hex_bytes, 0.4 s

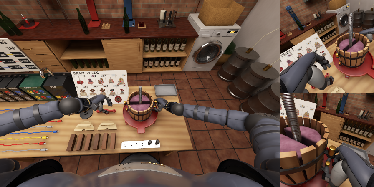R 103 704 367, -44 90 -3, -12 -3 99, 4, tips 17 33 106, 19 59 109, 7 44 64, -10 41 58, -22 41 52. L -189 564 289, 29 95 -7, -23 0 -97, 28, tips 15 -25 124, 24 -68 126, 6 -68 125, -10 -40 66, -21 -39 60. Base. Head 0 55. Camera 831, 0 82 57, 100 0 0

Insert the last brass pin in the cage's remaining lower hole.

80280E829800800800FFF800800800800800800800800800800800800800800800800800800800800800B53800800800800800800800800800800800800800800800800800800800800
